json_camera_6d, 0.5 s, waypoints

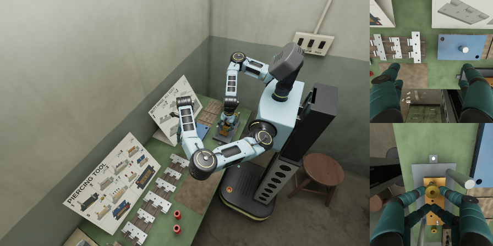R 268 27 1152, 8 65 75, -85 -34 39, 20, tips 19 -16 131, 19 20 131, -19 5 127, -19 -8 127. L 13 55 989, 8 65 75, 49 -68 54, 112, tips 19 66 131, 19 -66 131, -19 -66 131, -19 66 131. Base. Camera 1002, -8 -65 -75
{"right": {"position": [0.268, 0.027, 1.152], "rotation": [-0.512, 0.676, -0.530, -0.855, -0.343, 0.389], "gripper": 0.020, "thumb": [0.019, -0.016, 0.131], "index": [0.019, 0.020, 0.131], "middle": [-0.019, 0.005, 0.127], "ring": [-0.019, -0.008, 0.127]}, "left": {"position": [0.013, 0.055, 0.989], "rotation": [-0.867, -0.329, 0.375, 0.493, -0.681, 0.542], "gripper": 0.112, "thumb": [0.019, 0.066, 0.131], "index": [0.019, -0.066, 0.131], "middle": [-0.019, -0.066, 0.131], "ring": [-0.019, 0.066, 0.131]}, "base": [0.000, 0.000, 0.000]}

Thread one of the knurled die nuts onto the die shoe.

{"right": {"position": [0.269, 0.036, 1.161], "rotation": [-0.513, 0.672, -0.535, -0.855, -0.345, 0.386], "gripper": 0.005, "thumb": [0.019, -0.005, 0.127], "index": [0.019, 0.002, 0.124], "middle": [-0.019, 0.001, 0.125], "ring": [-0.019, -0.004, 0.125]}, "left": {"position": [0.013, 0.055, 0.989], "rotation": [-0.867, -0.330, 0.375, 0.493, -0.680, 0.542], "gripper": 0.112, "thumb": [0.019, 0.066, 0.131], "index": [0.019, -0.066, 0.131], "middle": [-0.019, -0.066, 0.131], "ring": [-0.019, 0.066, 0.131]}, "base": [0.000, 0.000, 0.000]}
